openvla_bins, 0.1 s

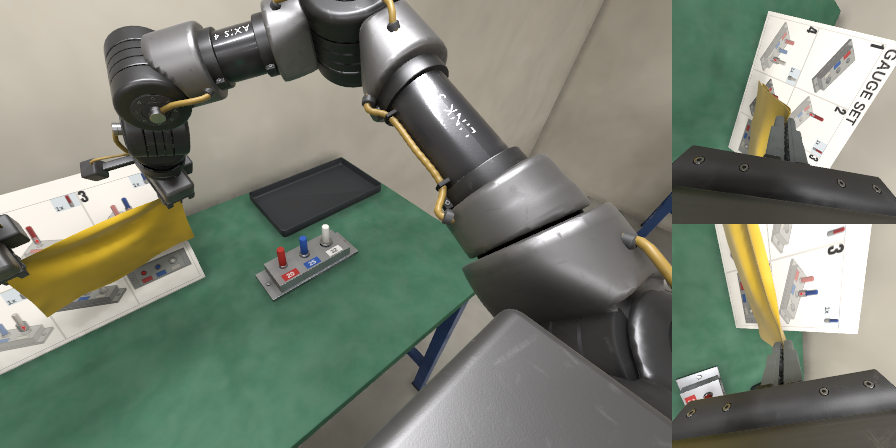R -325 -54 573, -42 35 84, -60 -80 3, 2. L -483 60 447, -42 35 84, -60 -80 3, 3. Base. Camera 587, 0 -74 -67

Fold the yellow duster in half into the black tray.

128 127 129 129 127 129 10 128 127 129 129 128 128 13 128 128 128
